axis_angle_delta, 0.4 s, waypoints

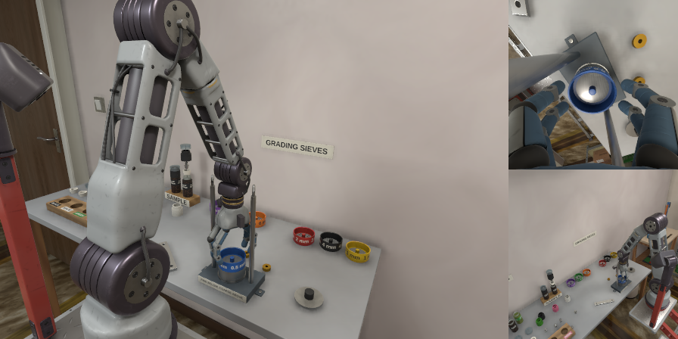R 607 -16 104, 0 0 -100, 89 -46 0, 82, tips 19 -49 147, 18 49 147, -18 48 147, -18 -49 147. Base. Camera 6 -414 599, 83 46 -32, 49 -87 3

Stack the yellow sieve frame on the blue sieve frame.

position: 10.7 -0.6 1.0; rotation: 0.00 0.03 1.00 13.4; gripper: 8.1; thumb: 0.0 0.0 0.0; index: 0.0 0.0 0.0; middle: 0.0 0.1 0.0; ring: 0.0 -0.1 0.0
base: 0.0 0.0 0.0
